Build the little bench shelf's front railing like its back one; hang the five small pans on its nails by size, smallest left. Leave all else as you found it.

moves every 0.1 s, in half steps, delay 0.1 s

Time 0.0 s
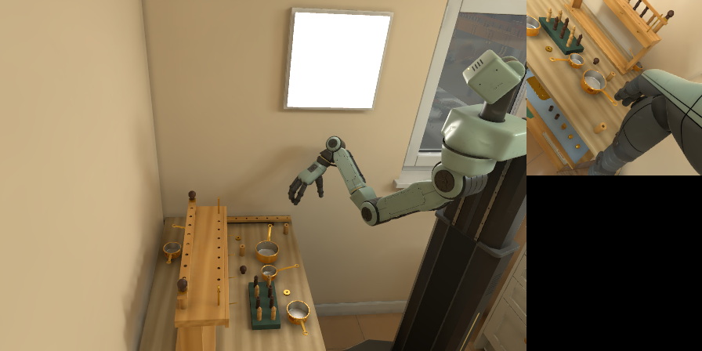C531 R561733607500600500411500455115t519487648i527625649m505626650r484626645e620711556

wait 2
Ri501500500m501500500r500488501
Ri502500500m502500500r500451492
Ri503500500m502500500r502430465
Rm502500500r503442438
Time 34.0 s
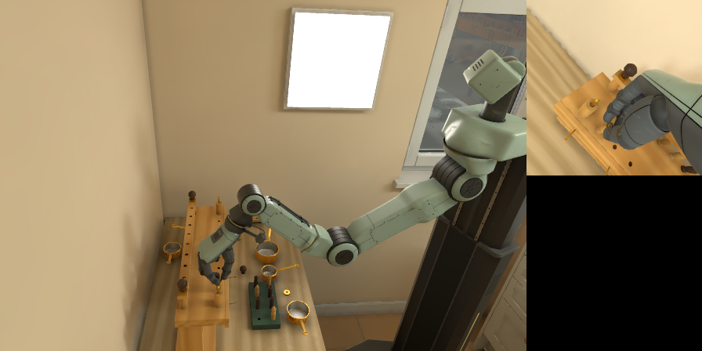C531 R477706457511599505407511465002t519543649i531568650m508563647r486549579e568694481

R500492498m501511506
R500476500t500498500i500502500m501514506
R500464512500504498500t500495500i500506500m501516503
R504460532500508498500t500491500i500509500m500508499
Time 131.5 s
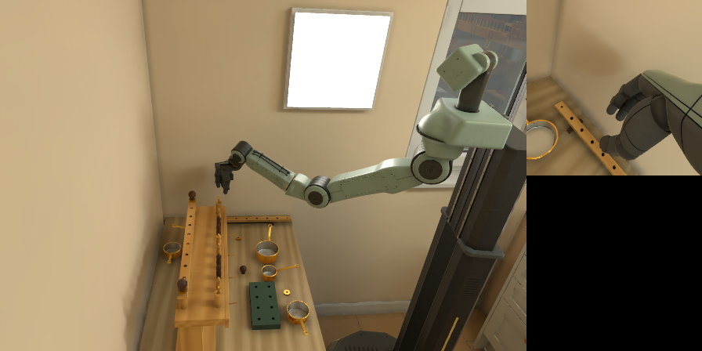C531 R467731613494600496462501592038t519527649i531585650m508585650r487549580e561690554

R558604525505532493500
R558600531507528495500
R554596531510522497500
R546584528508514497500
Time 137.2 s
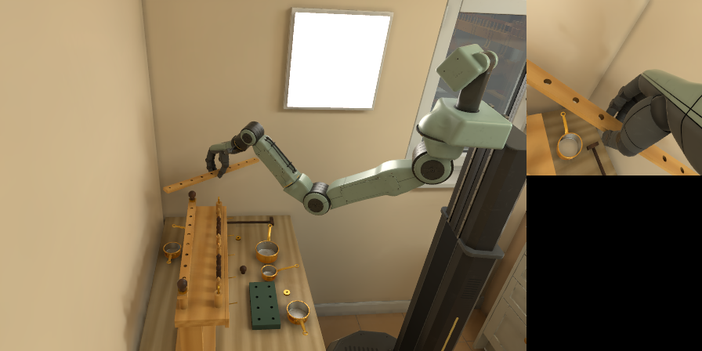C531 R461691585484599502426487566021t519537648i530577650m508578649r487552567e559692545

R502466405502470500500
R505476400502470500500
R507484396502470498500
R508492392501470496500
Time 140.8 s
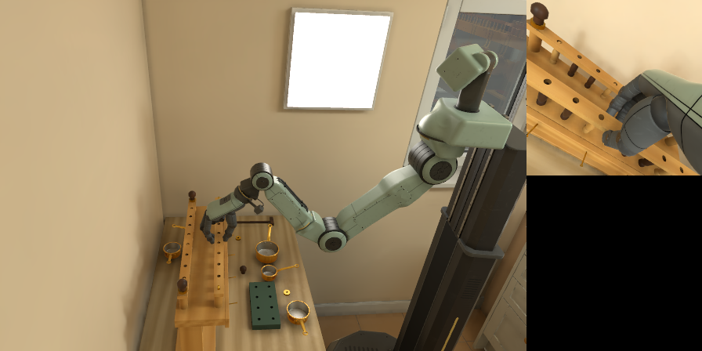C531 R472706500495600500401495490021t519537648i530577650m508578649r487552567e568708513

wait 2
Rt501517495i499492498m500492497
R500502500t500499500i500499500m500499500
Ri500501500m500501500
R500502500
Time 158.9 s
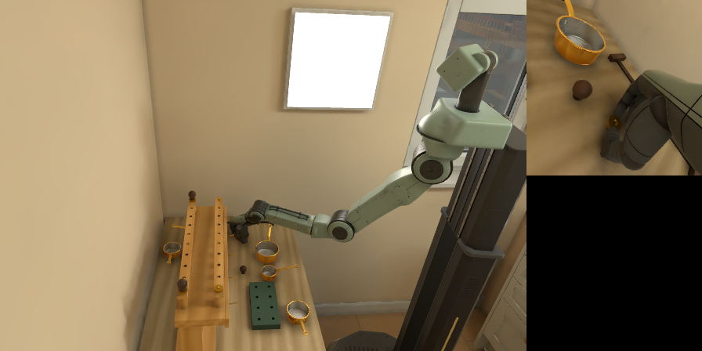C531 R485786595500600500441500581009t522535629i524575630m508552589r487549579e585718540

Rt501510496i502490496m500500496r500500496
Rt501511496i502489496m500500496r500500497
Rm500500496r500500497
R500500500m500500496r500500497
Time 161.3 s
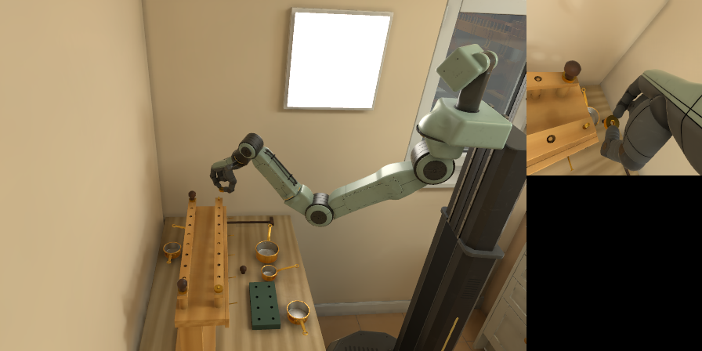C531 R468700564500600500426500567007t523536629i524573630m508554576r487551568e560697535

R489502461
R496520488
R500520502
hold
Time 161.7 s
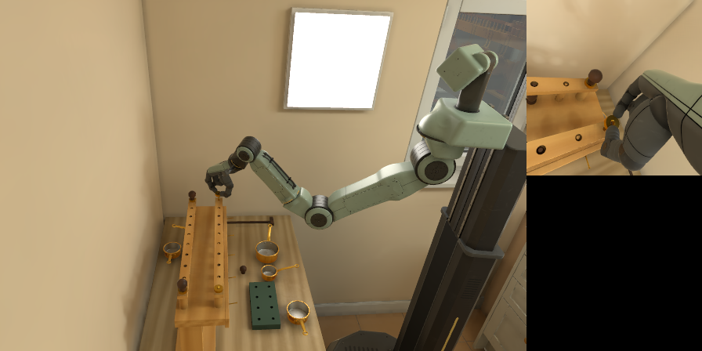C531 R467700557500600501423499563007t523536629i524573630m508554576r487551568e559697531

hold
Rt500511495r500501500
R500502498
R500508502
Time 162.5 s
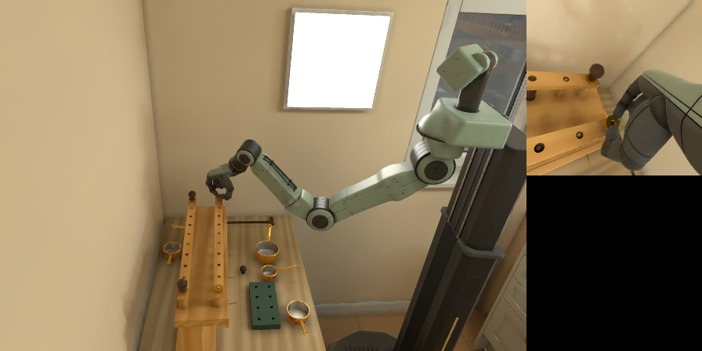C531 R467703558500600500423499563007t522537629i524573630m508554576r487552568e560699531

R500516498
R500510498
hold
hold
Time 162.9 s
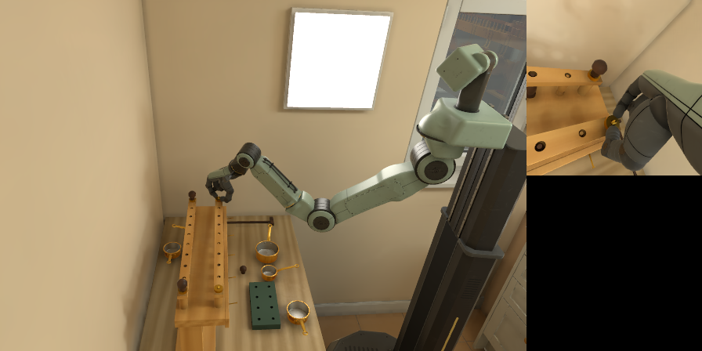C531 R467706558500600500423500564007t522537629i524573631m508554576r487552568e562700531

Rt500506498i501494497
Rt501500500i500499500
R500498498t500499500i500501500
hold
R500500500t500498500i500501500
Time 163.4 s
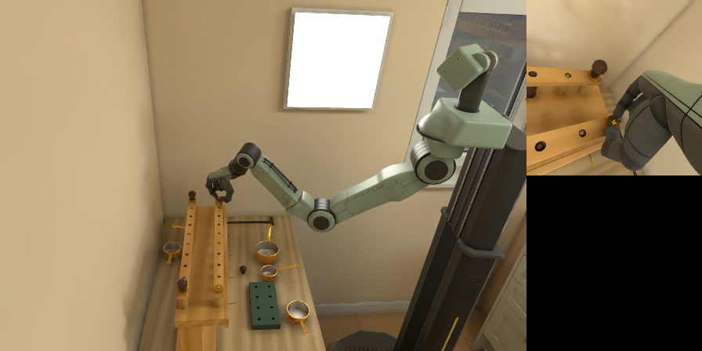C531 R467706558500600500423500563008t522536629i524574631m508554576r487552568e562700531

Rt500498500i500501500
Rt500495500i499506499m500500501r500500501
Rt500495500i499508499m500499506r500498505
Rt500497500i499506500m500500507r500499506
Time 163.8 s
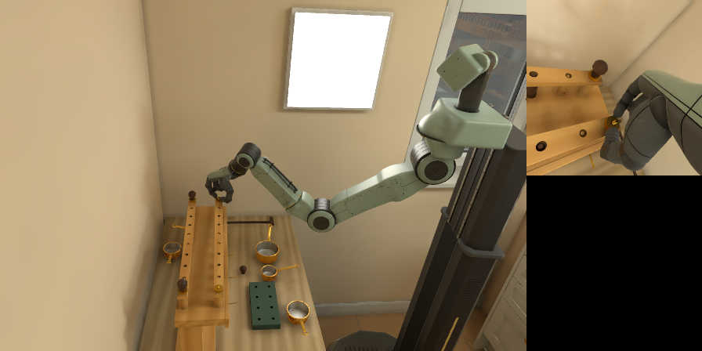C531 R467706558500600500423500563011t522534628i524575631m508554576r487552568e562700531

Rm500500507r500499506
R500492500m500500507r500499506
R502480500m500499506r500498505
R502472500r500499504
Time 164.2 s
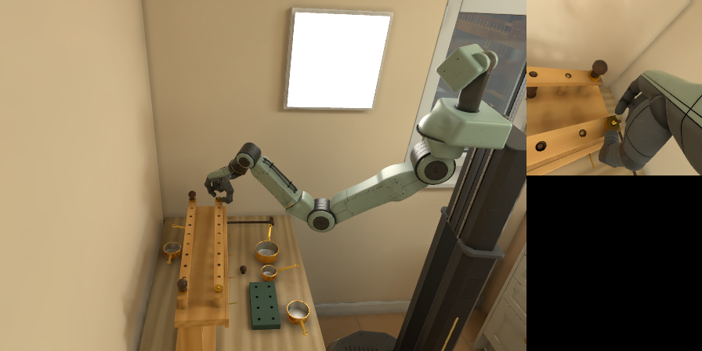C531 R467706558500600500423500563018t522530628i523582631m508553585r487550576e561700531

R500472500m500500502
R500480500
R500490500
hold
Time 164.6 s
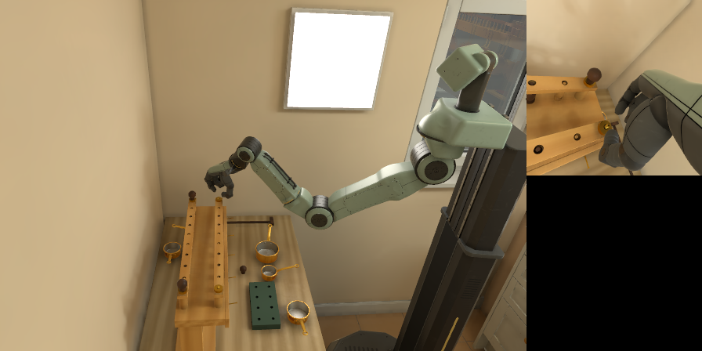C531 R467700558499600500423499563018t522530628i523582631m508552589r487549579e559697531

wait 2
Rt500499501i499501502
Rt501493510i498510512
Rt501478519i497526518
Rt501466517i498534514
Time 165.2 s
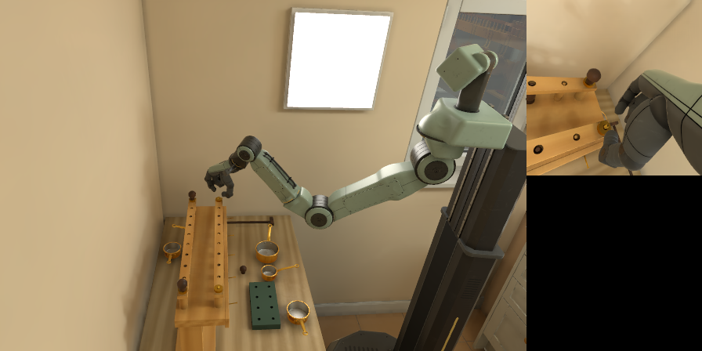C531 R467700558500600500423499563022t522528632i522586636m508552589r487549580e559697531

Rt499468508i500527505
Rt497480501
Rt497492499i500506499
Rt498496499
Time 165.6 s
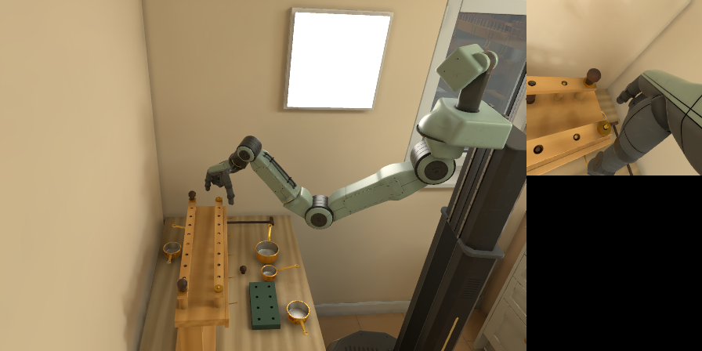C531 R467700558500600500423500563079t521489648i520623649m508552589r487549580e559697531

hold
R500506502500498498500t499506501i500498501
R499514510500494498500t500511501i500495501
R500522516500492498500t500513501i500492501
R501526520500492498500t500511500i500491500
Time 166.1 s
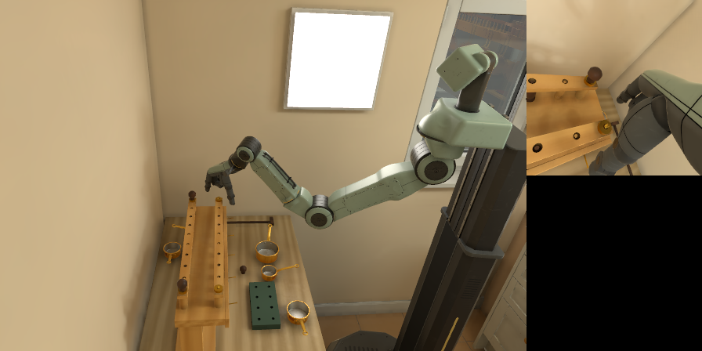C531 R467701558501600500421500562074t520494649i520621650m508552589r487549580e559697532

R501532524498490498500t500511500i500490500
R501538526496486499500t500511500i500490500
R502546530496486499500t500511500i500490500
R504552534496486499500t500510500i500490500
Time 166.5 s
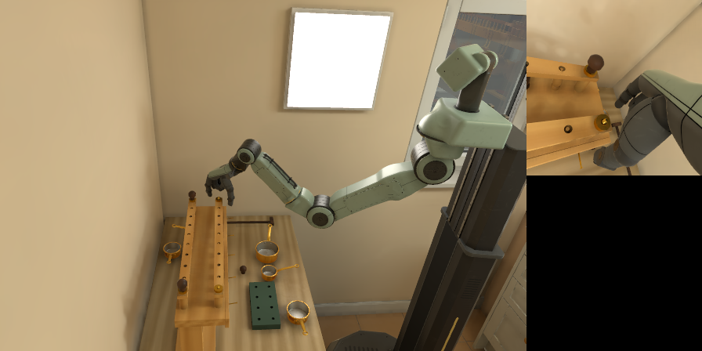C531 R467707563502600499417502556055t520507649i520609650m508552589r487549580e562700536

R505556536496484499500t500509500i500490500
R505556536494484499500t500509500i500489500
R505558536496484499500t500508500i500489500
R503560536498484500500t500498500i500499500
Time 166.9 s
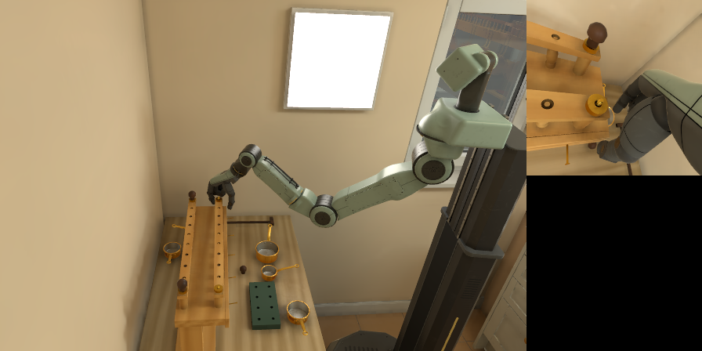C531 R468719570504600496411506546036t520519649i520596650m508552589r487549580e566703541

R502562532500482502500t500508499i501491499m500500499r500500499
R504562528502482504500t500500499i500498500m500500501r500500501
R503564526502484504500t500504500i500495500m500500501
R503564524502486504500t500506499i500494499m499500500r500500499
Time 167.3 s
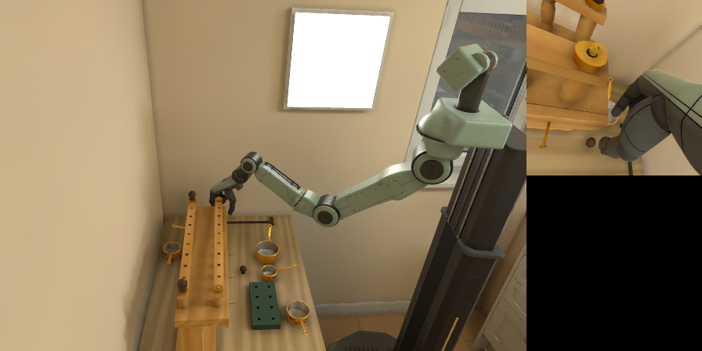C531 R469735578505600496405506532023t520526648i520586650m508552589r487549579e571706545

R501564522502486504500t501519496i502482496m500500497r500500496
R498566516502486504500t499500500i499500500m500501500r500499500
R498564512503490506500m500500501r500500502
R499562508503492506500t499490502m500500502r500500502
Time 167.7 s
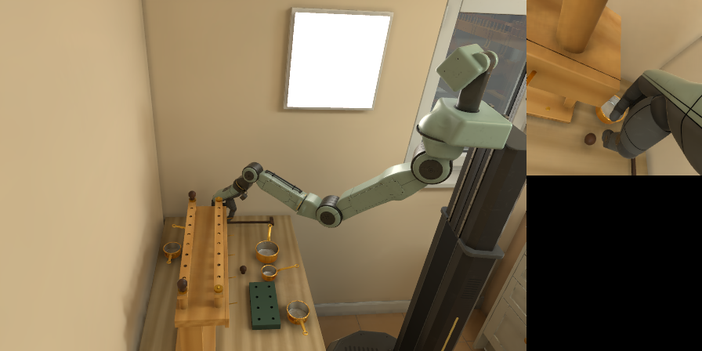C531 R469749583503600498402504521008t520537646i521575648m508552588r487548578e574708547

R501556506502494504500
R501548504
R500542502500498502500i500501500
R500534500
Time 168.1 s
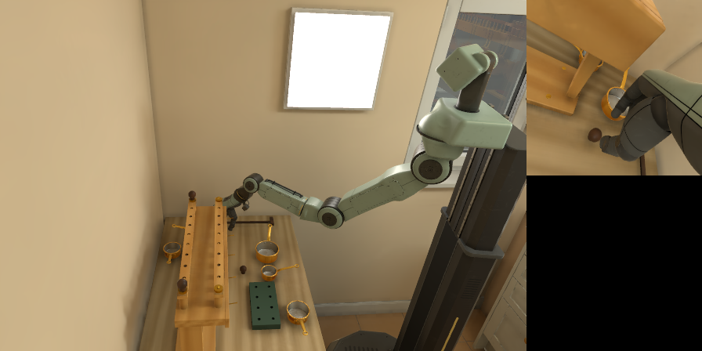C531 R468761585501600500401501517021t519527648i520584650m508552590r487548580e576709548

R500528500
R500522500
R500514500
R500506498
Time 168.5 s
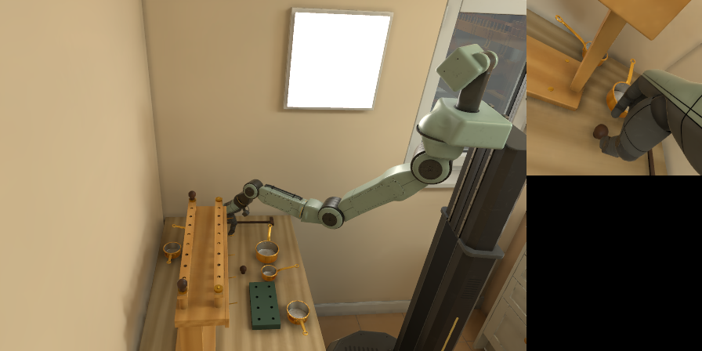C531 R468768585501600499401501516022t519527648i520584650m508552590r487548580e576709548

hold
R500500500
hold
R500508500
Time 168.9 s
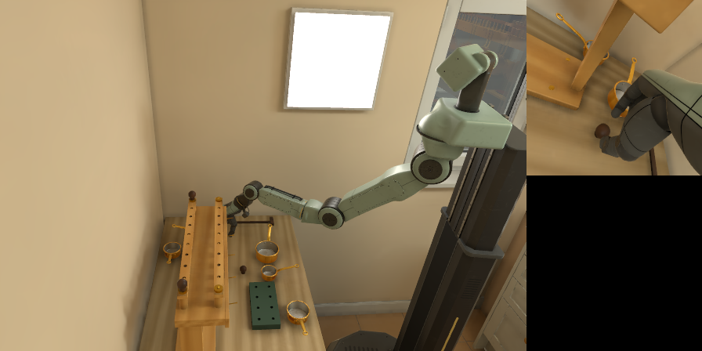C531 R468769585500600500401501516022t519527648i520584650m508552590r487548580e576709548

R500524502
R500536502t501503500i500498500
R498536502t500505500i500496500
R500524500
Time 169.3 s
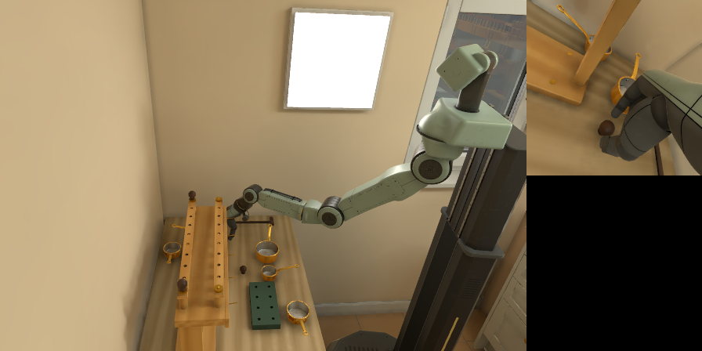C531 R468775585501600500401501516020t519529648i520584650m508552590r487548580e576709548

R500510500t500504500i500496500
Rt501500500i500499500
Rt501507498i501492498m500500499r500500499
Rt500500501i500499500m500500501r500501500
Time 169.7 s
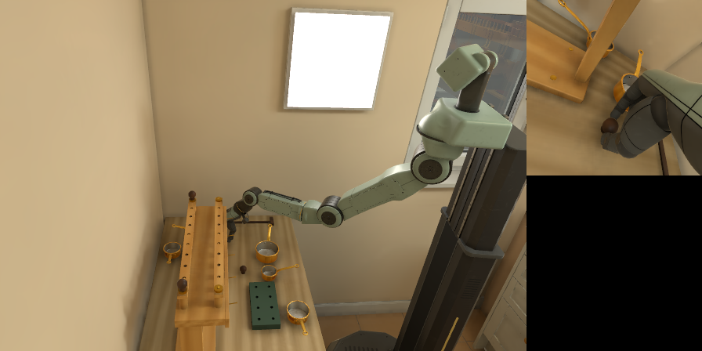C531 R468777585500600500401501516014t520533648i520580650m508552590r487548580e575708548

Rt500501500i500499500m500500501
Rt501513497i502488497m500500498r500500498
Rt502525492i504476492m500499496r500500496
Ri504476492
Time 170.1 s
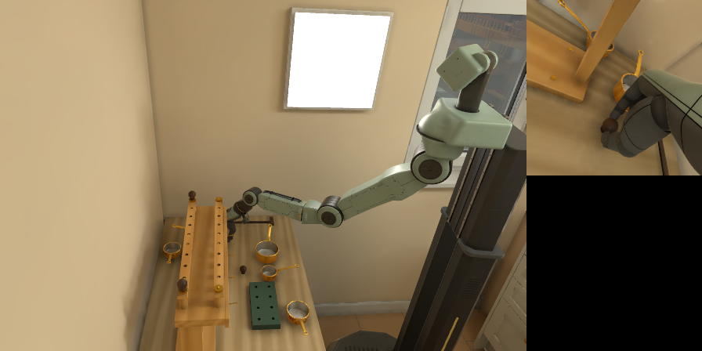C531 R468777585500600500401501516010t520535648i521577649m508552588r487549578e575708548

R500494498t502521493i503479493m500500496r500500497
R500482498t502519494i503481494m500500496r500500497
R500474500t502517495i503483495m500500496r500500497
R502476500t501515496i502485496m500500496r500501497
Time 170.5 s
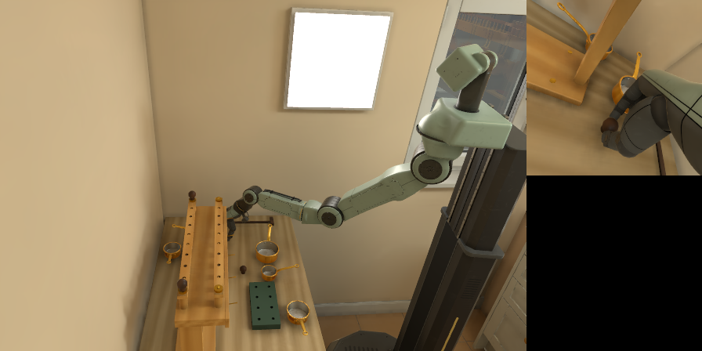C531 R468775585500600500401500516009t520536648i521577649m508552583r487549574e576709548

R502484500t501513496i501486496m500500496r500501497
R500492500t501511497i501488496m500500496r500501497
Rt501510498i502489497r500501497
Rt501510498i501490498m500501498r500501497
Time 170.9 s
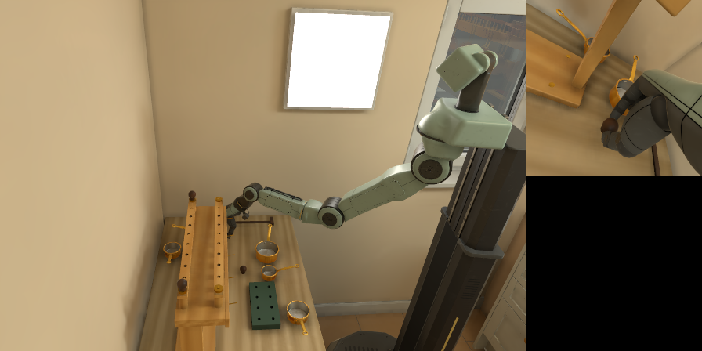C531 R468772585500600500401500516010t520535648i521577649m508552579r487550570e576709548

Rr500501498
R500498500m500502498
R500488500t501508498i501491497e502492498
R500476500t501505499i501494498e502478498
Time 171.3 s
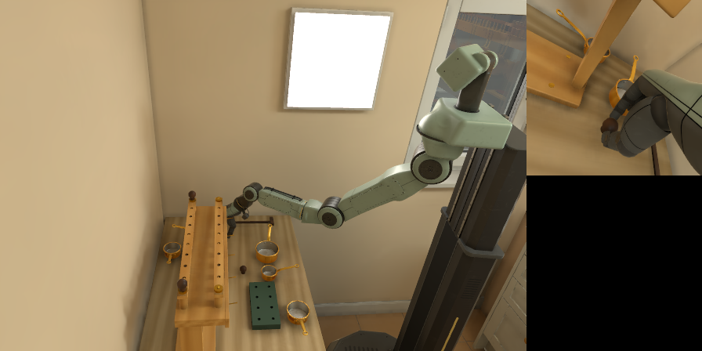C531 R468771585500600500401501516011t520535648i520577650m508554576r487551568e576709548

R500466500t501503499i501496499m500500501e502466498
R502456500t501505499i501495499r500500501e502464498
R500452500t500508498i501492498e502464498
R500460500t500509498i501491498e502464500
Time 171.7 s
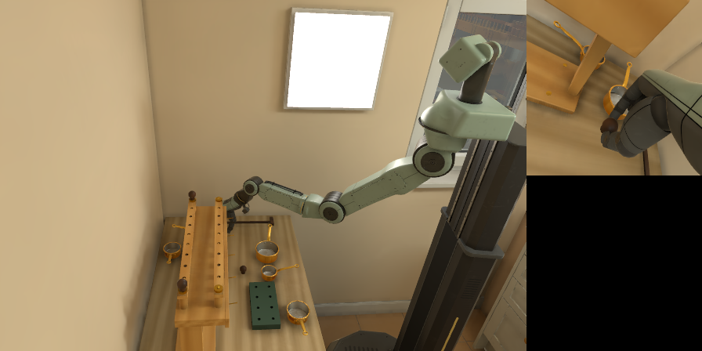C531 R468763585500600500401500516012t520535648i521578650m508554576r487551568e576703548

R500464500r500500499e502464500
R500466500t501510498i501490498m500500499e502464500
R500466500e502464500
R500466500t501509498e502464500
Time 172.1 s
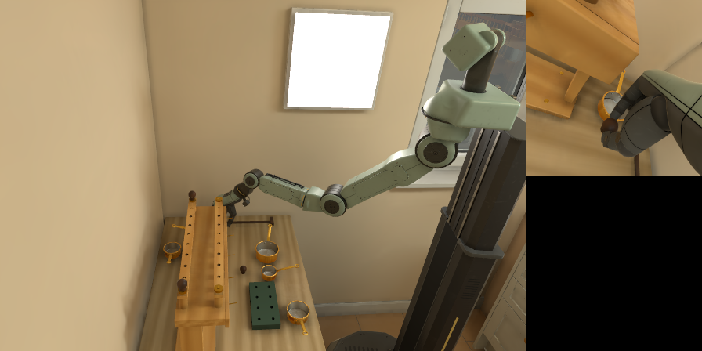C531 R468755585500600500401500516011t520535648i521577650m508554576r487551567e576695548

R500464500e502464498
R500464500t501507499i501493498e502464498
R500464500t501505499i501494498e502464498
R500464500t500504499i500496499m500500501r500500501e502464498
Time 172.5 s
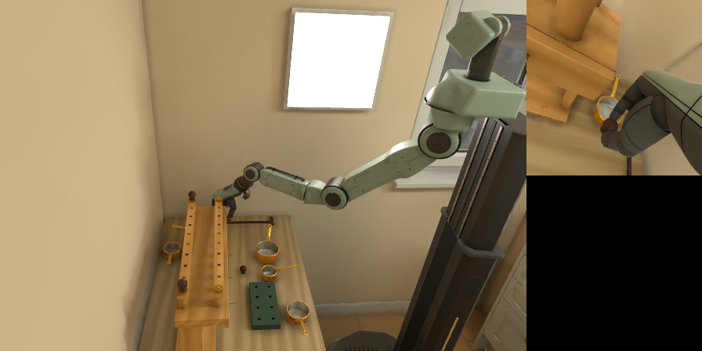C531 R468747585500600500401500516012t520535649i521577650m508554576r487551567e576687548

R500466500t500504499m500500503r500499502e502464500
R500466500m500499504r500499503e502464498
R500464500t500503499r500499503e502464498
R500464500i501496499m500500502e502464498
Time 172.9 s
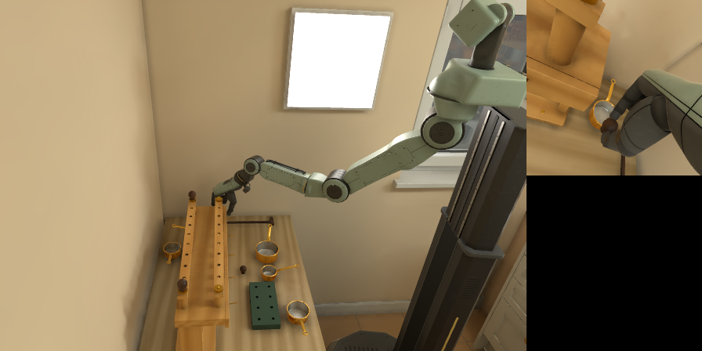C531 R468739585500600500401500516012t520534649i520578650m508553579r487550570e576679548

R500466500m500500502r500500502e502464498
R500466500t500505499i501495499e502464498
R500472500t501508498i501493498m500500499r500500499e502464500
R500484500t501509498i501492498m500501497r500501497e502472500
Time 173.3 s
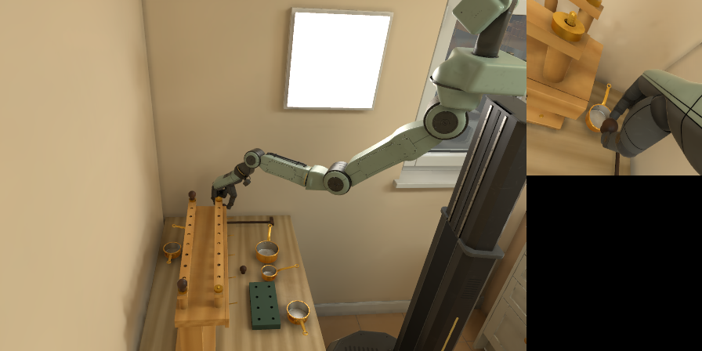C531 R468731585500600500401500516012t520534648i521577650m508553581r487550572e576671548

Re502488498
Ri501491498m500501497r500501498
Rr500501498
hold
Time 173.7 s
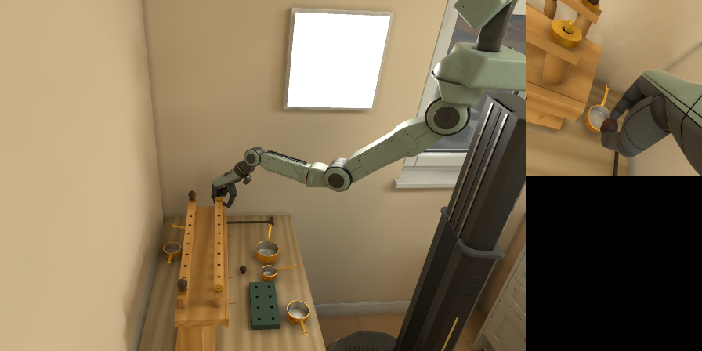C531 R468730585500600500401500516012t520535648i521577650m508554577r487551569e576667548

Ri501492498
R499490496500496500500t501507498i501493498
R496474488496490501500t500506499
R491454479494480499500i500494499
R488434471494468497500t501507499
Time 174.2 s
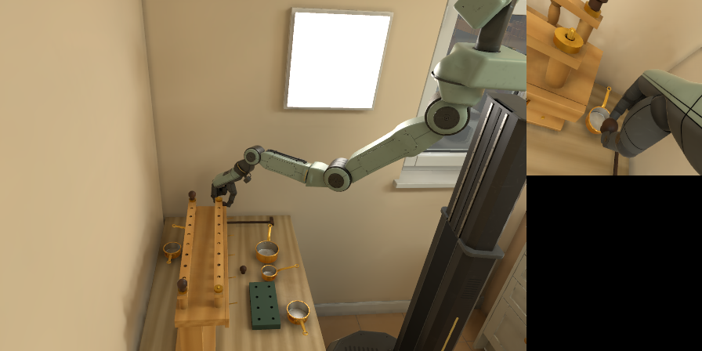C531 R468728584500600499401500512012t520534648i521577650m508554576r487552567e576667548

R487416461496458497500i501494498
R488402455496452497500t500505499i501494498
R489394449496450497500t500503499i501496499m500499502r500499502
R493392446496450497500t500504499m500499503r500499503
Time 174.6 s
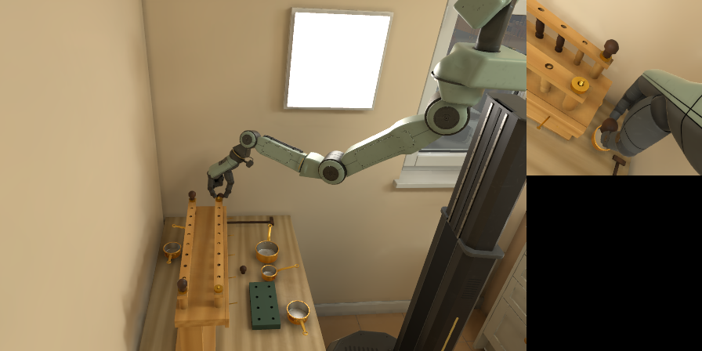C531 R466713577503600496401502487012t520535649i521577650m508554576r487552567e570660551

R499398446494448499500t500506499i501494499
R503408447496444501500m499500500r499500500
R506430453498444502500m500500499r500500499
R507460459501444504500t500505499
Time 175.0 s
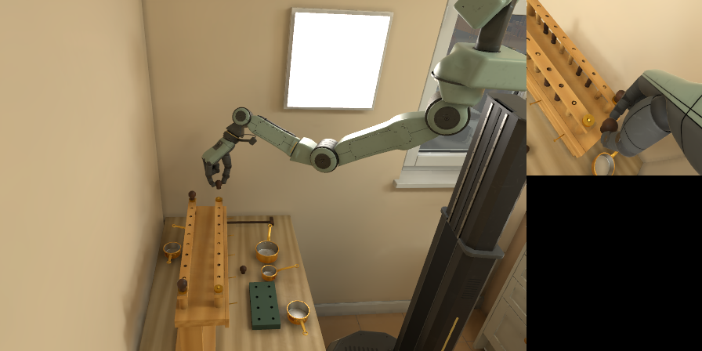C531 R465689564505600496416502446012t520534649i521577650m508553579r486551570e561650553

R508494467501448506500t500504499i500496499m500500501
R505524477503458508500t500503499i500497499m500500502r500499502
R502538488503472506500t500502500i500498500m500500504r500499503
R501538494502486502500m500500504r500499504
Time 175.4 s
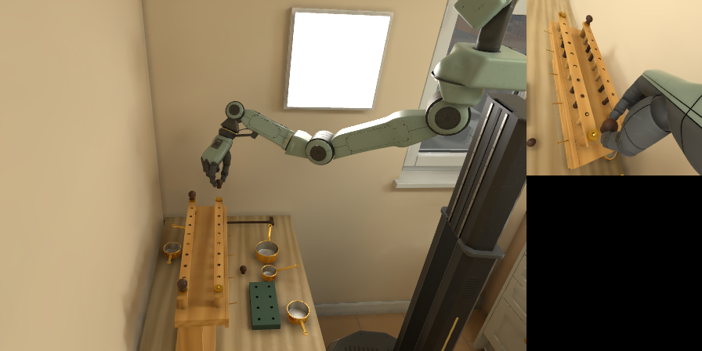C531 R466685557502600499440500420012t520534649i521577650m508553578r487551569e557644552

R502528498t500504499i500496499
R502514500t500503499i500497499
Rt500502499m500500501r500500501
Ri500498500m500500502r500499502
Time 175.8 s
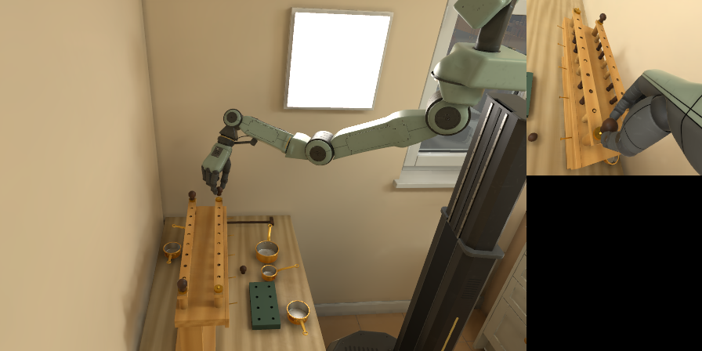C531 R466693556500600501448501415012t520534649i520578650m508553583r487550573e557644552

Rt500503499i500497499
R498502500t500505499i501495499m499500500r500500499
R498510502m500500498r500501498
R498514502t500507499i501493499m500500497r500501497
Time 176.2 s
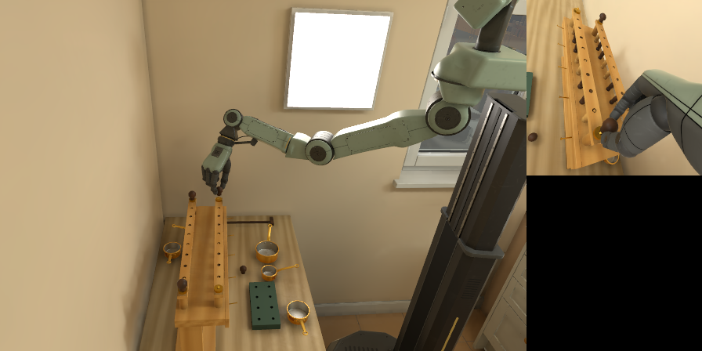C531 R466693556500600501447500415012t520534648i520578650m508553584r487549575e557643552

R498514500m500500496r500501497
R498512500t500506499r500501497
R500510500500500502500t500504499i500496498
R500508500t500503500i500497499m500500501r500500501
